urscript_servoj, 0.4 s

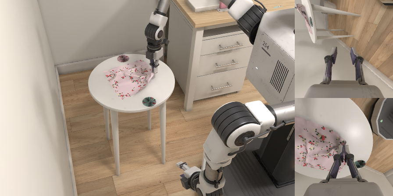R joints 134 52 114 -77 -34 -1, 419 -460 689, -2 2 -100, -57 82 3, 2. L joints 102 2 104 95 -51 -88, 484 91 621, 7 -78 -62, -14 61 -78, 40. Torso joints 512. Camera 813 688 1662, -21 -69 -70, -96 30 0
servoj([2.3467, 0.9050, 1.9982, -1.3446, -0.5931, -0.0213]) # right
rq_move(250) # right
servoj([1.7797, 0.0388, 1.8104, 1.6531, -0.8925, -1.5286]) # left
rq_move(149) # left
set_torso([0.512])

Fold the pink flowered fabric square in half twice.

servoj([2.3345, 0.8842, 2.1767, -1.6709, -0.5608, 0.4694]) # right
rq_move(245) # right
servoj([1.7800, 0.0378, 1.8109, 1.6543, -0.8921, -1.5290]) # left
